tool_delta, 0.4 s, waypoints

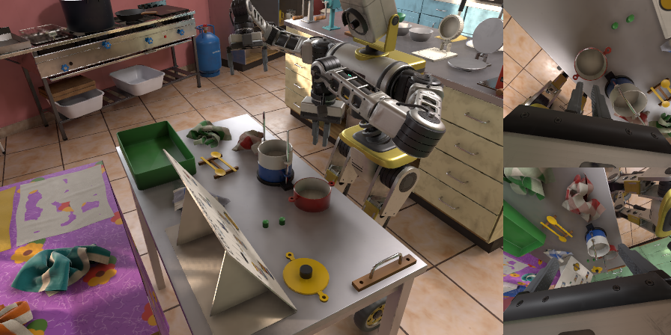R -25 449 1295, 9 91 -41, 98 0 22, 110. L 177 538 933, 0 100 0, -91 0 42, 17. Base. Camera 757, -2 56 83, 100 4 0

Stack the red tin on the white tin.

R500500500 L538469564500500552500
